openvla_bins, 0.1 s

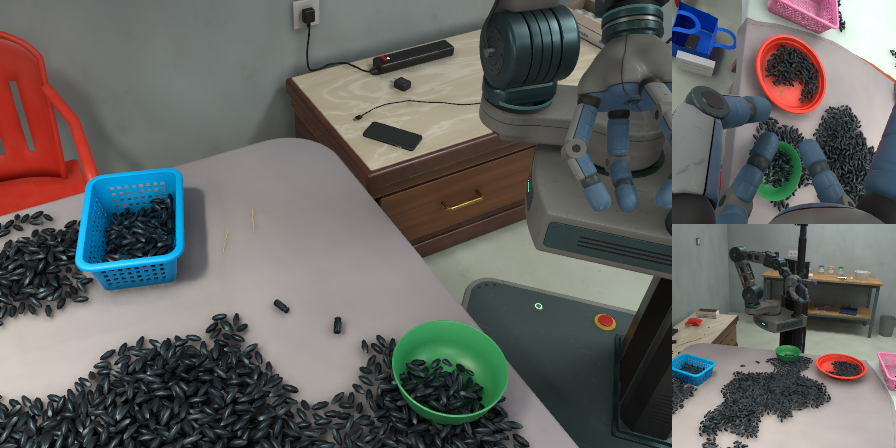R 307 -33 686, -2 100 -9, -100 -1 8, 44, tips 0 -29 157, 124 0 138, 0 34 161, -20 0 158. Camera 1488, 0 -73 -68

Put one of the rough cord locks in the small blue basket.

121 130 135 128 131 130 66 128 128 128 128 128 128 128 127 127 130 128 127
